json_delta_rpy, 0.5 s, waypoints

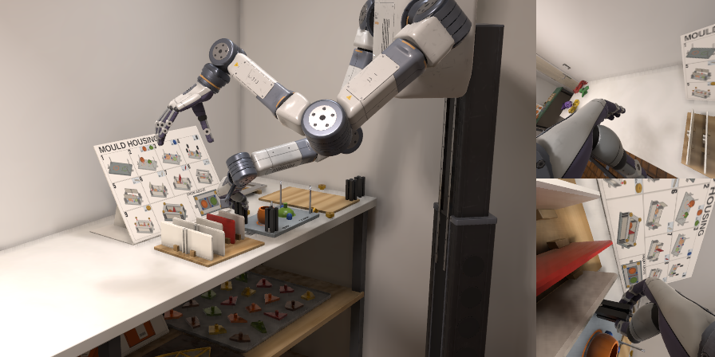R 460 -287 72, -49 -50 -71, 73 -69 -1, 22, tips 15 29 124, 23 66 126, 6 66 125, -10 42 56, -22 42 51. L 623 37 341, 0 0 -100, -100 0 0, 96, tips 15 12 123, 21 -106 124, 4 -106 125, -13 -107 122, -28 -104 102. Base. Camera 662 1712 666, -14 -96 -25, -99 14 0

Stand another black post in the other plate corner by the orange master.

{"right": {"position": {"x": -0.3, "y": 0.7, "z": 0.0}, "rotation": {"roll": -0.1, "pitch": 0.1, "yaw": 0.0}, "grip": 0.33, "thumb": {"thumb_x": -0.1, "thumb_y": -6.3, "thumb_z": 0.4}, "index": {"index_x": -0.4, "index_y": 5.8, "index_z": -0.1}, "middle": {"middle_x": -0.1, "middle_y": 6.0, "middle_z": 0.3}, "ring": {"ring_x": -0.5, "ring_y": -0.5, "ring_z": 0.7}, "little": {"little_x": 0.4, "little_y": 0.0, "little_z": -0.1}}, "left": {"position": {"x": 0.5, "y": -0.2, "z": 0.0}}, "base": {"forward": 0.1, "left": 0.1, "turn_left": 0.0}}
